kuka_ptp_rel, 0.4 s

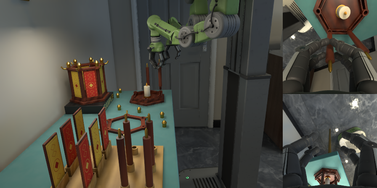R joints 80 -15 74 49 127 139 -108, 152 -616 191, 0 0 -100, -90 43 0, 51, tips 18 -33 147, 18 33 147, -18 32 146, -18 -32 146. L joints -60 2 60 47 135 135 -26, 302 -237 201, -5 -9 -100, 79 -61 1, 0, tips 18 6 146, 18 -7 146, -18 -16 146, -18 17 147. Torso joints 820. Base. Camera 422 1071 455, 0 -95 -31, -100 2 -6

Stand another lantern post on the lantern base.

R: PTP_REL {A1 0.00, A2 0.05, A3 -0.04, A4 -0.03, A5 0.01, A6 -0.02, A7 0.01}
L: PTP_REL {A1 0.03, A2 0.32, A3 -2.03, A4 0.54, A5 1.39, A6 -2.06, A7 1.28}
L: GRIP(0.4)
